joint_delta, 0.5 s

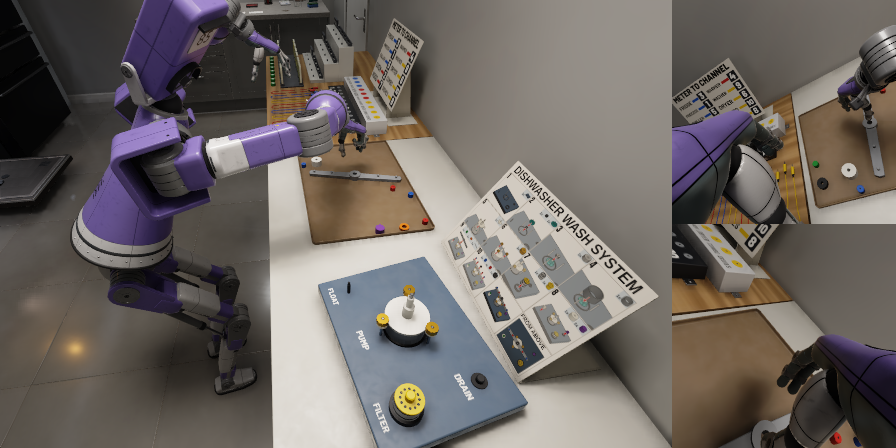R joints 126 11 -105 78 66 -60 68, 626 50 106, 0 0 -100, 99 17 0, 52, tips 15 13 124, 24 80 126, 7 80 125, -10 40 66. L joints 145 69 -75 126 91 -97 56, 419 238 333, 0 0 -100, -100 0 0, 96, tips 15 12 123, 21 -106 124, 4 -106 125, -13 -107 122. Torso joints 408. Base. Camera 134 -925 730, 30 68 -66, 91 -41 -1

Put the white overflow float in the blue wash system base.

R494480512505501511471501t500500500i500500500r500500500
